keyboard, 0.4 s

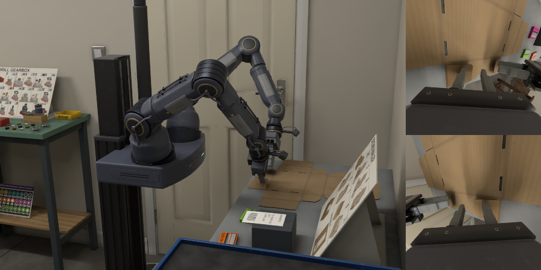R 209 643 1687, 18 81 56, -26 58 -77, 40. L 246 642 1794, -19 82 -55, -26 -58 -77, 34. Base. Camera 684, -1 28 96, 100 3 0

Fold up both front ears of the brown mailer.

R> d4 r44 s50 k12 j5 z10 L> d33 r44 w37 i12 l4 z16
